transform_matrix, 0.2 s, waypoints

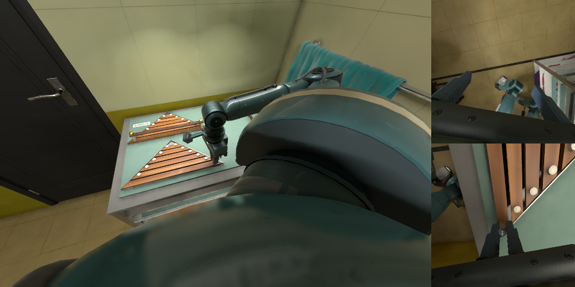R 287 -312 49, 0 0 -100, 89 -46 0, 14. L 302 435 238, 1 0 -100, 52 -85 0, 110. Base. Head -51 48. Camera 79 -61 503, 42 -52 -75, -78 -63 0
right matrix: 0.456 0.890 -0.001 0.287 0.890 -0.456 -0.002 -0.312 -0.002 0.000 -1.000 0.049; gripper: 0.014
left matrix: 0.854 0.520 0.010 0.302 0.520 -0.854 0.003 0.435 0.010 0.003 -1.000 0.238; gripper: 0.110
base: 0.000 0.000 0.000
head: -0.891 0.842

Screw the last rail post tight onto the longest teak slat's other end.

right matrix: 0.456 0.890 -0.001 0.287 0.890 -0.456 -0.002 -0.312 -0.002 0.000 -1.000 0.050; gripper: 0.029
left matrix: 0.854 0.520 0.010 0.302 0.520 -0.854 0.003 0.435 0.010 0.003 -1.000 0.237
